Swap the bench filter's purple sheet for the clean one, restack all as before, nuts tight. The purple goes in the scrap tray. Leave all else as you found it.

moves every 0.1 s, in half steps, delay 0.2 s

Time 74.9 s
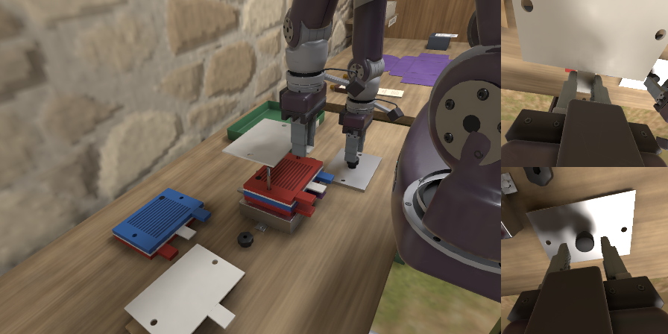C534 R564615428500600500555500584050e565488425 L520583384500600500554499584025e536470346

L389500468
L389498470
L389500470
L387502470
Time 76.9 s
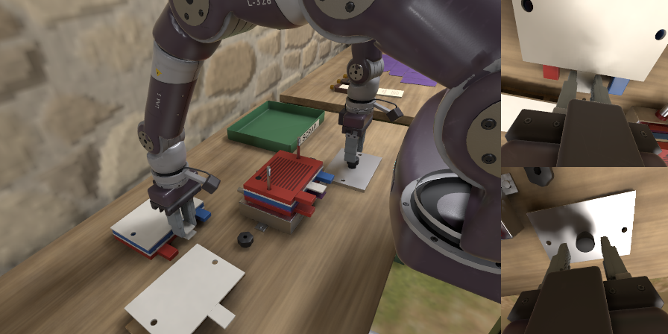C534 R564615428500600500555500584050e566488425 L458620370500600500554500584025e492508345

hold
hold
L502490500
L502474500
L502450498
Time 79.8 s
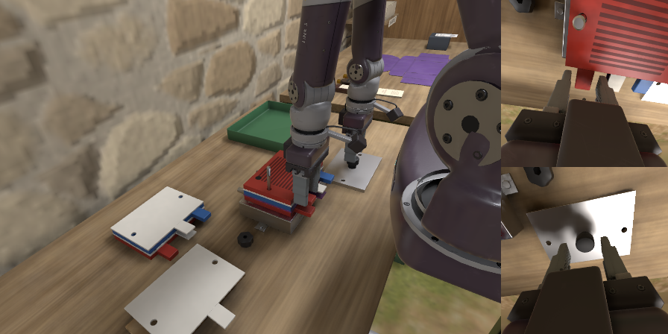C534 R564615428500600500555500584050e565488425 L524607375500600500554500584041e532483354

hold
hold
L502498496500500500460
hold
hold
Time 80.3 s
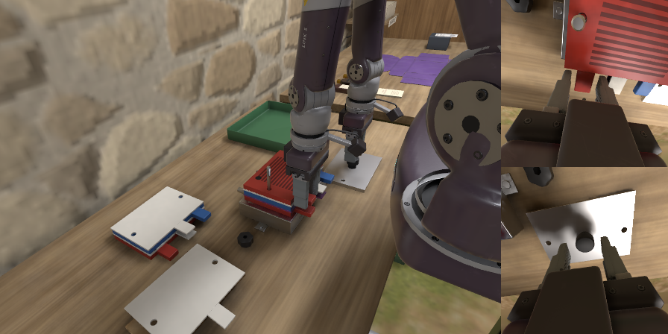C534 R564615428500600500555500584050e566488425 L524607375500600500554500584041e532484355

hold
L500490498
L500472498
L500448500
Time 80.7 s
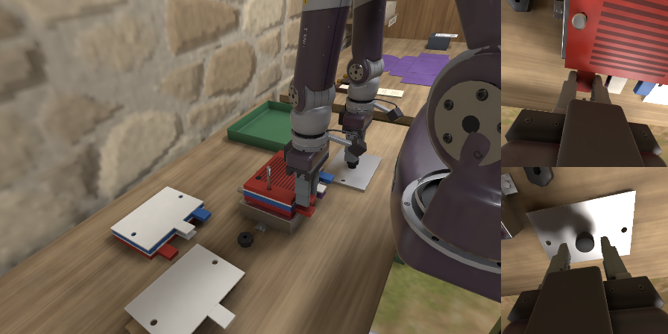C534 R564615428500600500555500584050e566488425 L524607375500600500554500584026e532484355

L502428500
L500416500
L500414498
L483424494
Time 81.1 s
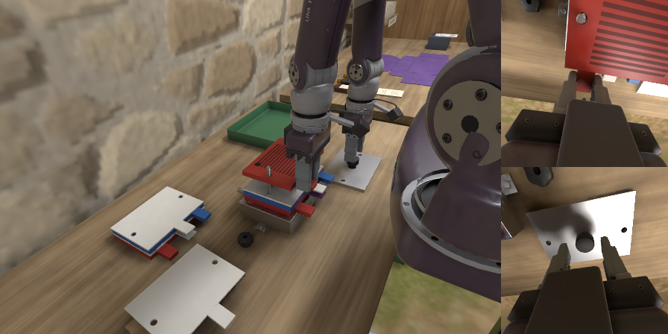C534 R564615428500600500555500584050e566488425 L524596375500600500554500584026e534477350

L453442488
L422464481
L401484475
L393496472
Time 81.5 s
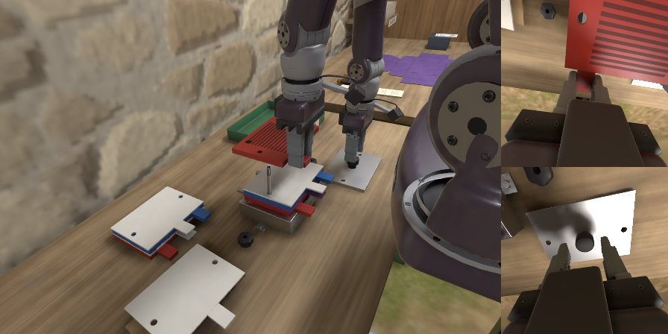C534 R564615428500600500555500584050e565488425 L518582374501600500554500584026e534467340

L389500472
L389500472
L391498470
L389498470
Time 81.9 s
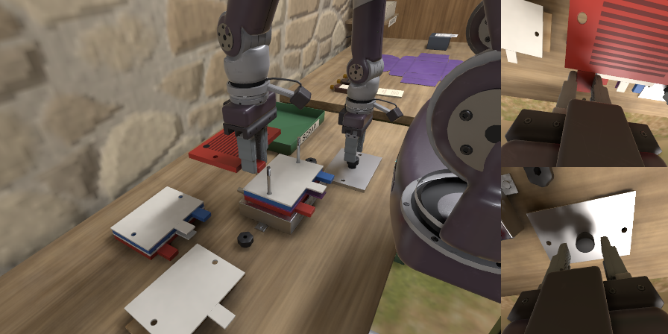C534 R563615428500600500555500584050e566488425 L495581369501600500554500584026e523468337

L387498472
L391506472
L393518472
L403540475
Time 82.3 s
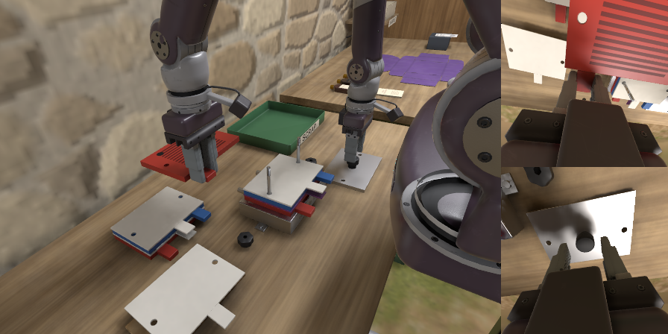C534 R564615428500600500555500584050e566488425 L472581363501600500554500584026e511473335

L420566477502502502500
L442588485
L467604491
L487602495
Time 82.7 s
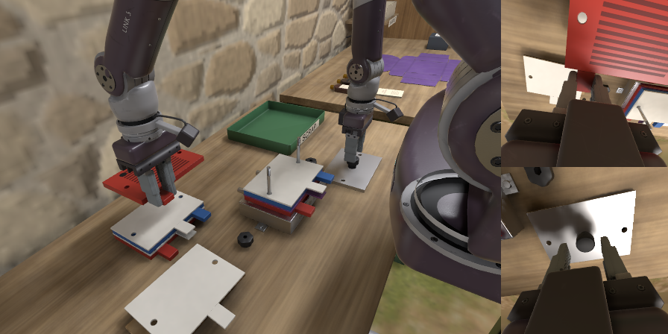C534 R563615428500600500555500584050e566488425 L453592359502600500555500584026e497485334

L498588498
L500566498
L502546498
L502526500
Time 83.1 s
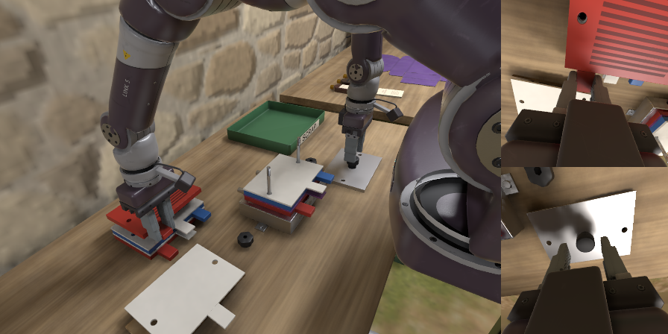C534 R563615428500600500555500584050e566488425 L450612358501600499555500584026e489500336

hold
L502500500
hold
hold
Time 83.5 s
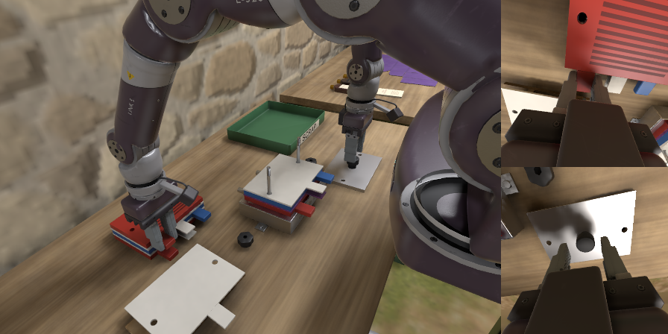C534 R563615428500600500555500584050e566488425 L450617358500600500555500584026e488506337

L502500498500500500516
hold
hold
L502498500
L502490500
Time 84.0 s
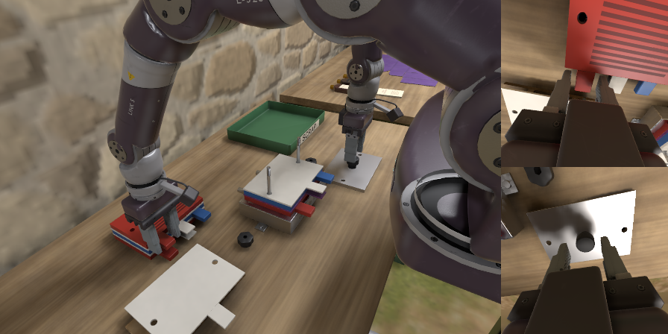C534 R564615428500600500555500584050e566488425 L450617358500600500555500584042e488506337

L502474500
L502450498
L500424498
L502406500
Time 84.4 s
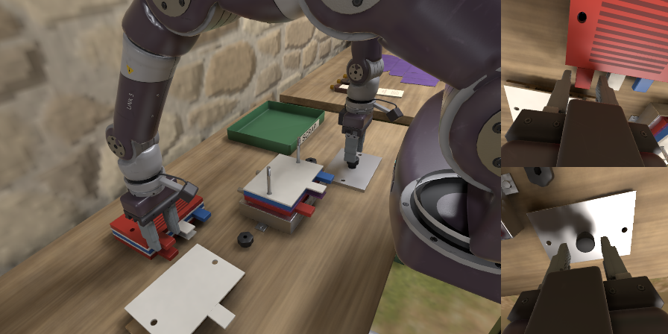C534 R563615428500600500555500584050e566488425 L450614358500600500555500584042e489504337

L506394501
L525400510
L554420519
L581448529
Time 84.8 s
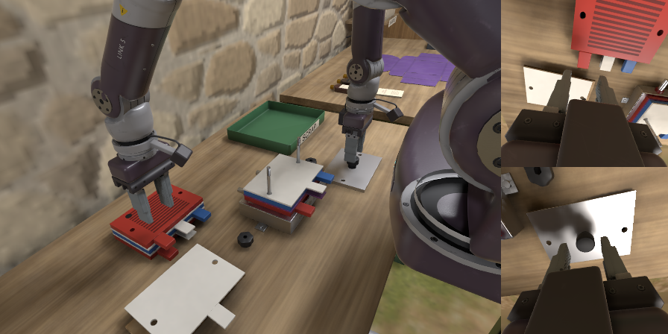C534 R563615428500600500555500584050e566488425 L451594358500600500555500584042e493491334

L598476533
L606492536
L608498536
L608498536
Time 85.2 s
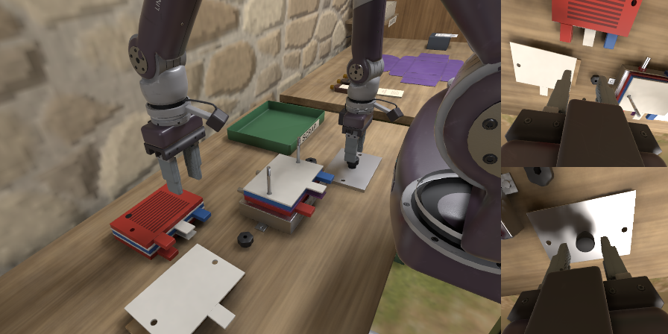C534 R564615428500600500555500584050e565488425 L468585364500600500555500584042e505478335

L606498536
L606500536
L606500536
L608500536
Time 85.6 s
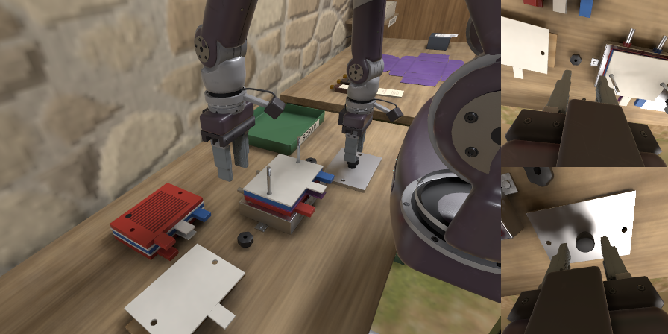C534 R564615428500600500555500584050e565488425 L490585372500600500555500584042e517473340

L608498536
L606498536
L606500536
L595514531502498500500
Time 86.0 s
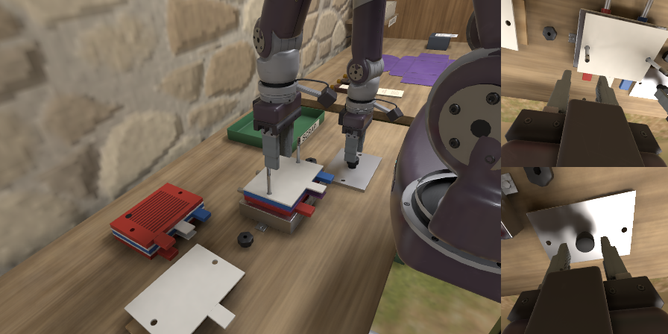C534 R564615428500600500555500584050e565488425 L513585380500600500555500584042e529471344

L574540523
L548564516
L521580506
L506578499
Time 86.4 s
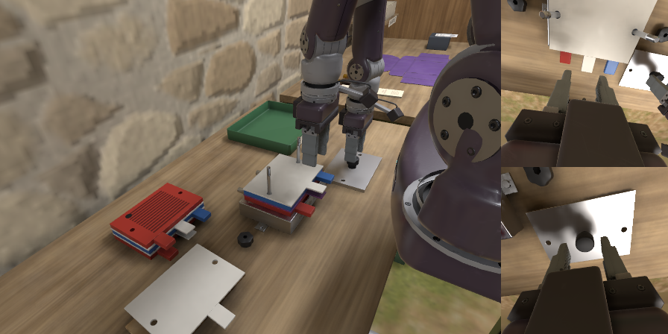C534 R564615428500600500555500584050e565488425 L530591386499600500554501584042e539473350

L502562496
L502546496
L502538496
L500528498
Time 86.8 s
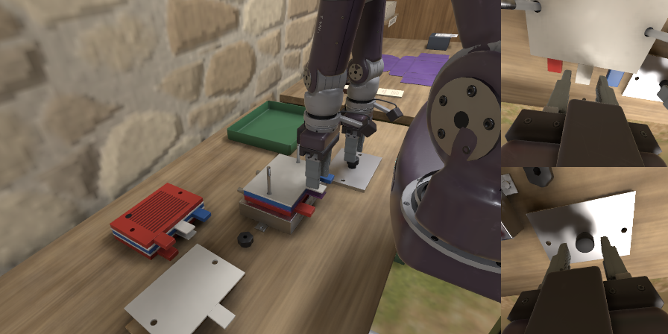C534 R563615428500600500555500584050e565488425 L532605387500600500554500584042e539484358

hold
L500502498
hold
hold
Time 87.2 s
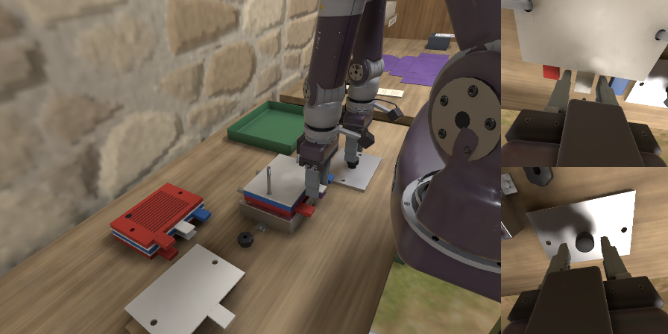C534 R564615428500600500555500584050e565488425 L532610387500600500554500584042e538489361

L500498498500500500480
hold
hold
L502498498
L502488498
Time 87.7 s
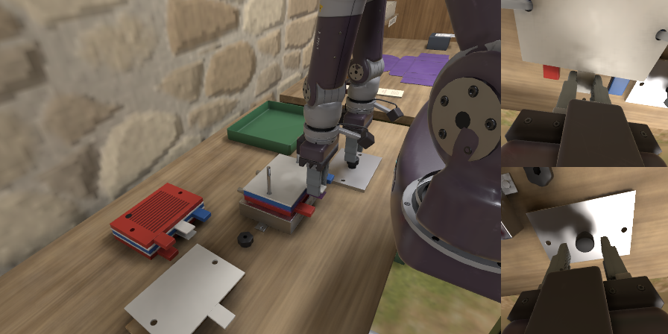C534 R564615428500600500555500584050e565488425 L532610387500600500554500584025e538489361

L502470498500500500495
L500448498
L500426498
L500414498
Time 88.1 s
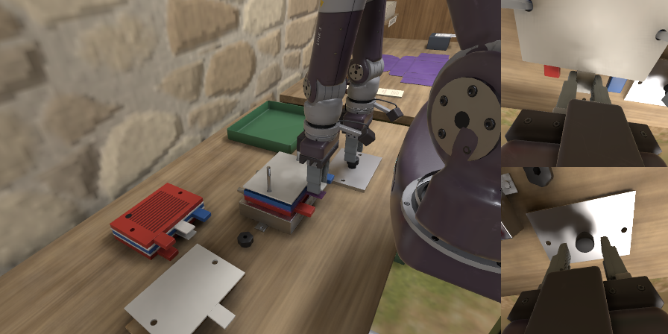C534 R564615428500600500555500584050e565488425 L532608387500600501554500584025e538487360

L500412498
L485424493
L455442488
L426466481
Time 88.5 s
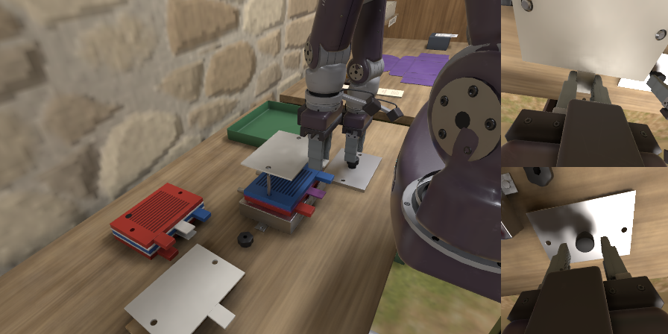C534 R564615428500600500555500584050e565488425 L532591387500600501554499584025e540475351

L405486475
L395496472
L393498472
L393500472
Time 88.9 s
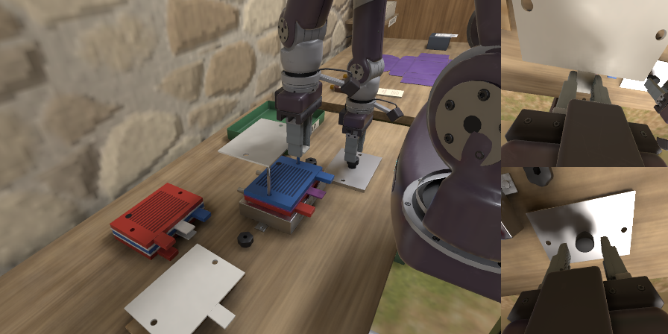C534 R564615428500600500555500584050e565488425 L518583384501600500554499584025e533470345

L393500472500502502500
L393500470
L393500472
L393506472
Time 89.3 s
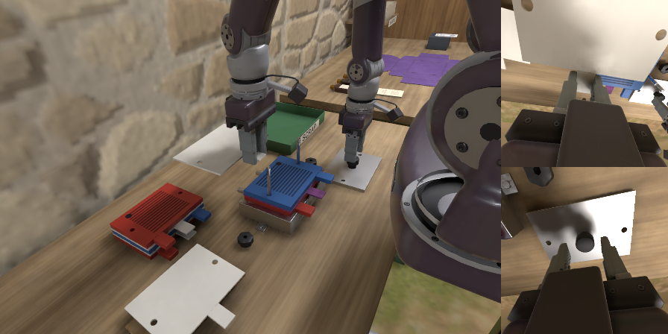C534 R564615428500600500555500584050e566488425 L495583379501600500555499584025e521473343

L395514472
L403532473
L413556476
L436580482
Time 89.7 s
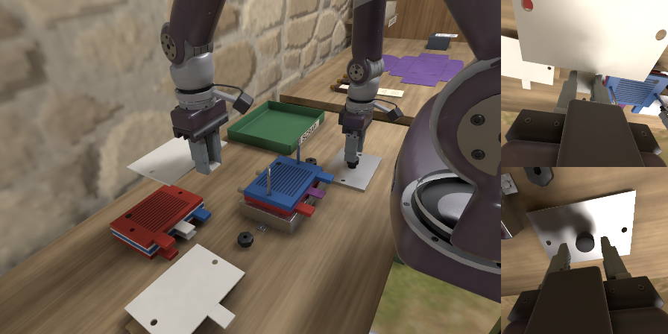C534 R564615428500600500555500584050e566488425 L473584373501600500555499584025e509478340

L461596488500500502500
L481598494
L494588497
L500568498
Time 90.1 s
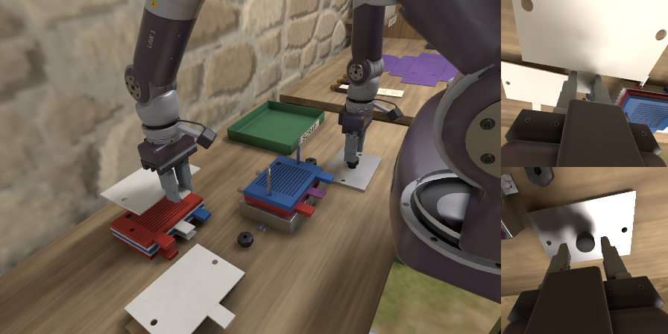C534 R563615428500600500555500584050e566488425 L459599370501600500555499584025e497492342

L504548498
L504528498
hold
hold
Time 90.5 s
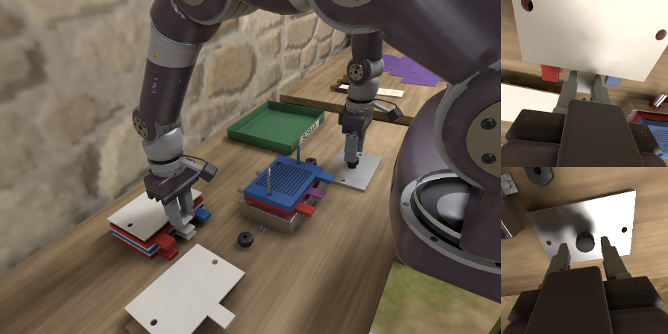C534 R563615428500600500555500584050e566488425 L458614370500600500555500584025e493504344

hold
L502498500500500500516
hold
hold
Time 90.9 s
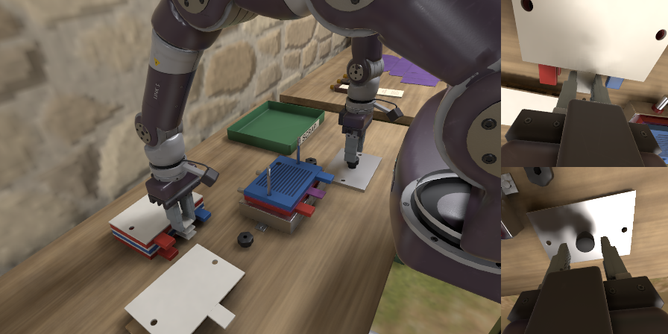C534 R564615428500600500555500584050e566488425 L458616370500600500555500584025e493505344

hold
L500490498
L500476498
L500452498
L502426498
